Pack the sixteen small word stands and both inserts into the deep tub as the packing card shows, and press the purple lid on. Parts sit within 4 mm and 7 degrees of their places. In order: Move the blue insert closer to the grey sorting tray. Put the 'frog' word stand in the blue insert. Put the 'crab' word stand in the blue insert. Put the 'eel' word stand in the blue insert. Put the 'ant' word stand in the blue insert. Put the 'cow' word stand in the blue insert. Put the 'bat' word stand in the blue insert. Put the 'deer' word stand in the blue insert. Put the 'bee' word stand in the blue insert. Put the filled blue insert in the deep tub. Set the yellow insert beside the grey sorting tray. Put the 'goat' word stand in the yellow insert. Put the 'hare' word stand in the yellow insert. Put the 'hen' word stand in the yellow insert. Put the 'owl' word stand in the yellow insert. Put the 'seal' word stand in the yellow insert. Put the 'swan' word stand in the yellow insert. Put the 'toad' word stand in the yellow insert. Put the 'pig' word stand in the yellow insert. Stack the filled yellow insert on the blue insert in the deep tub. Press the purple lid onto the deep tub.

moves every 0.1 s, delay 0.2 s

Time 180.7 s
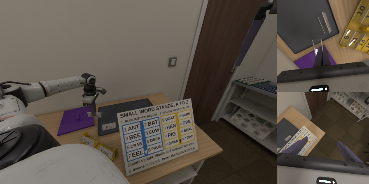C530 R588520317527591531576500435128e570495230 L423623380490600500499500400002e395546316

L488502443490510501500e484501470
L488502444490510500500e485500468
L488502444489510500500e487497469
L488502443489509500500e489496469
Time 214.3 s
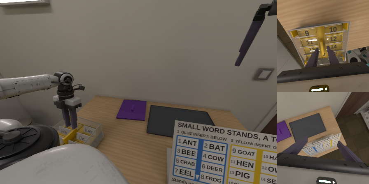C530 R588521317527591531576500435128e571495230 L412611351494598482595500469036e385535298

L539510537508498499500
L539511537508498498500
L538511537508497498500
L538511537508497498500
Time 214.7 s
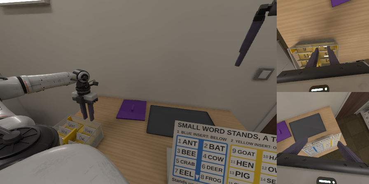C530 R588521317527591531576500435128e571495230 L429615368496600493596502473036e393538312

L539511537508497498500
L539511537508497498500
L538510537508498499500
L538510538508498499500
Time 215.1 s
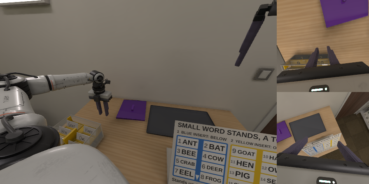C530 R588521317527591531576500435128e571495229 L447620385499600504598502478036e403542325

L539510538508497498500
L538510537508497497500
L538510537509497498500
L538510538509497498500e536509518
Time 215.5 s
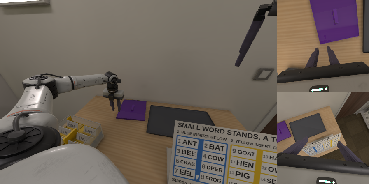C530 R588521317527591531576500435128e571495229 L462624399500599513598502482036e414546334

L538510538508498498500e539508516
L535509536508498498500e538507513
L527507527507498498500
L517503518
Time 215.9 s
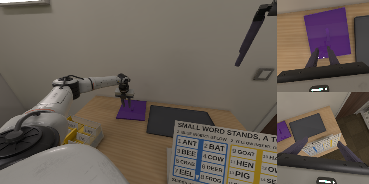C530 R588521317527591531576500435128e571495229 L479629416503597524599501486036e430550342

L507502509
L502501503502500500500
hold
hold
